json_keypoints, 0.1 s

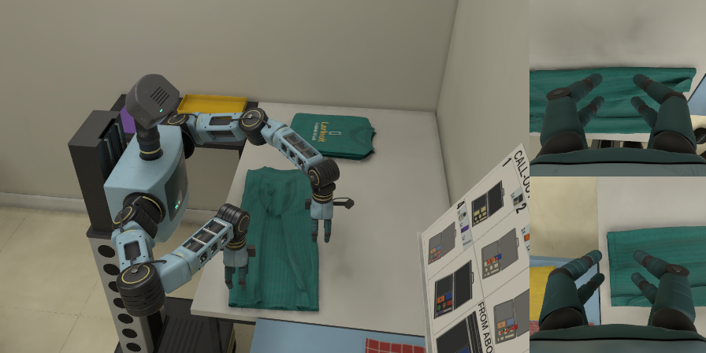R 339 -220 106, 0 0 -100, -8 100 0, 40, tips 19 -28 131, 19 28 131, -19 28 131, -19 -28 131. L 555 -27 125, 0 0 -100, 8 -100 0, 40, tips 19 28 131, 19 -28 131, -19 -28 131, -19 28 131. Base. Camera 601 -1241 1270, -14 78 -61, 99 15 -3
{"right": {"points": [338.7, -220.3, 225.5, 341.3, -249.9, 105.5, 336.4, -190.3, 105.6], "thumb": [18.9, -28.2, 130.9], "index": [18.6, 27.9, 131.1], "middle": [-18.6, 28.0, 131.0], "ring": [-18.6, -27.9, 131.0]}, "left": {"points": [555.6, -26.8, 245.5, 557.6, -56.9, 125.5, 552.5, 2.6, 125.4], "thumb": [18.6, 27.8, 131.1], "index": [18.6, -28.2, 131.3], "middle": [-18.6, -27.8, 131.2], "ring": [-18.6, 27.9, 131.2]}, "base": [0.0, 0.0, 0.000]}

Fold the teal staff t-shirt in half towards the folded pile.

{"right": {"points": [339.5, -202.8, 225.9, 342.2, -232.0, 105.7, 337.3, -172.3, 106.1], "middle": [-18.6, 27.7, 130.9], "ring": [-18.6, -28.0, 130.9]}, "left": {"points": [555.3, -26.9, 245.6, 557.3, -57.0, 125.7, 552.2, 2.6, 125.6], "index": [18.6, -28.4, 131.3], "middle": [-18.6, -28.5, 131.2], "ring": [-18.6, 27.6, 131.2]}, "base": [-1.5, -11.0, 0.000]}
